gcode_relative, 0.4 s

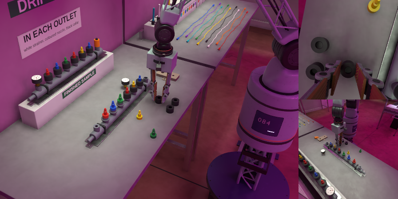R 289 -502 34, 0 0 -100, 11 -99 0, 35. Base. Camera 1437 -3 919, -73 -35 -59, -46 89 4

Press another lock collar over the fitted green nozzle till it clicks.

G91 G1 X7.6 Y-5.0 Z33.0 A0.0 B0.0 C0.0 S27.1
